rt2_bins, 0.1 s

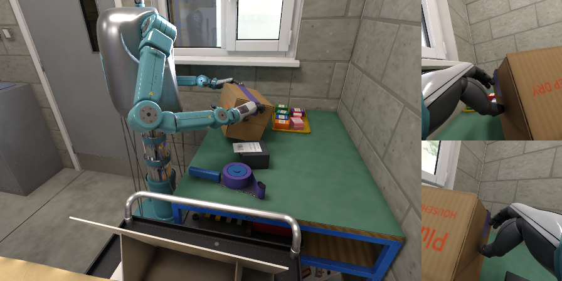R 392 -324 996, 67 42 -61, 74 -33 59, 55, tips 13 12 124, 20 82 125, 4 82 125. L 482 -46 996, 29 -74 -61, -79 17 -59, 54, tips 13 -12 125, 20 -81 126, 4 -82 126. Base. Camera -185 -1107 1409, 37 79 -49, 90 -44 -3

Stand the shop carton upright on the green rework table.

0 129 129 130 132 142 129 107 128 128 128 128 128 128 128 128 128 128 130 129 132 141 129 107 128 128 128 128 128 128 128 128 128 128 128 128
